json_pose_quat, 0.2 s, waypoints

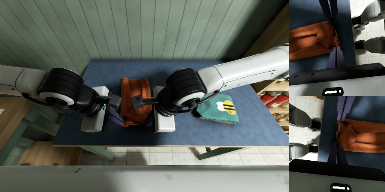R 316 -15 58, 11 25 -96, 99 0 12, 5. L 316 98 58, 11 -25 -96, -99 0 -11, 3. Base. Head 0 54. Camera 143 0 479, 58 0 -81, 0 -100 0
{"right": {"position": [0.316, -0.015, 0.058], "rotation": [0.048, -0.695, -0.706, -0.130], "gripper": 0.005}, "left": {"position": [0.316, 0.098, 0.058], "rotation": [0.050, 0.697, -0.704, 0.129], "gripper": 0.003}, "base": [0.000, 0.000, 0.000], "head": [-0.002, 0.950]}

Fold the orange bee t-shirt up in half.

{"right": {"position": [0.325, -0.015, 0.073], "rotation": [0.052, -0.691, -0.708, -0.139], "gripper": 0.007}, "left": {"position": [0.324, 0.099, 0.074], "rotation": [0.050, 0.696, -0.704, 0.135], "gripper": 0.000}}
